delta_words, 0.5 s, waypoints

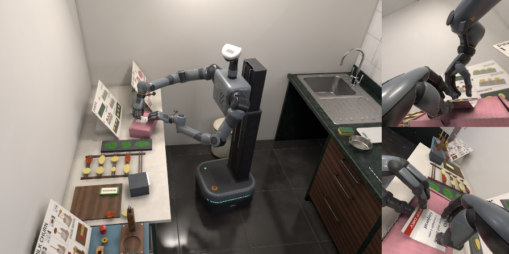R -337 1366 1887, 0 100 0, -34 0 -94, 34, tips 17 21 124, 26 72 125, 6 72 125, -15 72 121. L -258 1364 1862, -87 46 17, 49 81 32, 14, tips 17 -31 124, 25 -62 124, 6 -62 125, -14 -62 121. Base. Camera 1475, 2 61 79, 100 -3 0

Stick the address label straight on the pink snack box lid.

R right 3 down 19 open 1t500500500i500500500m500500500r500500500 L right 0 open 1t500500500i500499501m500499500r500500500 B500500500
